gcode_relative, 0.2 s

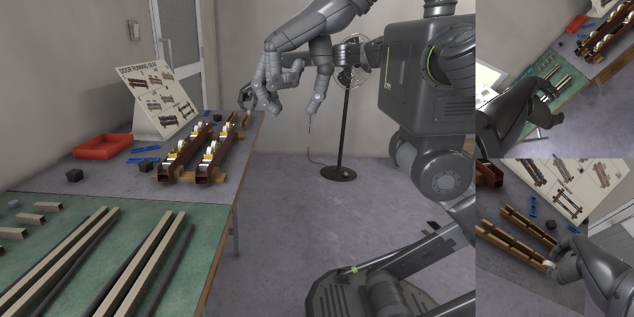R 518 -482 900, -1 0 -100, 100 -2 -1, 19, tips 15 30 124, 24 65 125, 6 64 126, -10 40 66, -21 39 60. L 350 399 1106, 0 -1 -100, -98 18 -1, 33, tips 15 -23 124, 24 -71 125, 6 -71 125, -10 -40 66, -22 -39 60. Base. Camera 364 809 1196, 15 -91 -38, -99 -15 -3

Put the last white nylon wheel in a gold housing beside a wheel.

T1 G91 G1 X-0.5 Y0.1 Z-3.2 A0.0 B0.0 C0.0 S11.9
T1 M100 (thumb) 0.1 1.2 0.0
T1 M100 (index) 0.0 -1.7 0.0
T1 M100 (middle) 0.0 -2.6 -0.9
T2 G91 G1 X0.0 Y0.0 Z0.0 A0.0 B0.0 C0.0 S33.7
